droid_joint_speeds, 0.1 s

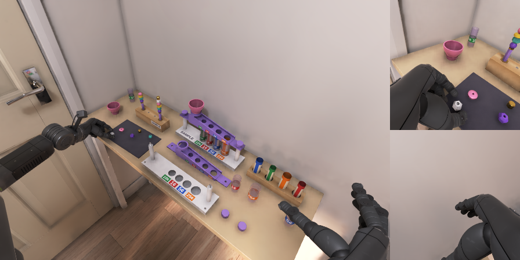R joints 0 32 3 131 -147 40 -105, 468 -214 337, 58 76 -29, 81 -53 24, 96, tips 15 -12 123, 21 106 124, 4 106 125, -13 107 122, -28 104 102. L joints -23 16 28 103 12 -33 74, 349 506 22, 68 -20 -70, -28 -96 0, 16, tips 15 -25 125, 15 -69 126, 7 -43 73, -10 -40 66, -22 -39 60. Torso joints 388. Base. Camera 189 -222 659, 47 56 -68, 77 -64 2

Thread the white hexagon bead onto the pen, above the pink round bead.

[0.02, 0.00, 0.00, 0.01, 0.00, 0.03, 0.01, 0.00, 0.000, 0.000, 0.000, 0.000, 0.000, 0.000, 0.000, 0.000, 0.000, 0.000, 0.000, 0.000, 0.000, 0.000, 0.000, 0.00, 0.00, 0.01, 0.02, 0.01, -0.02, -0.02, 0.83, 0.000, 0.000, 0.000, 0.000, 0.000, 0.000, 0.000, 0.000, 0.000, 0.000, 0.000, 0.000, 0.000, 0.000, 0.000, -0.008, 0.000, 0.000, 0.00]
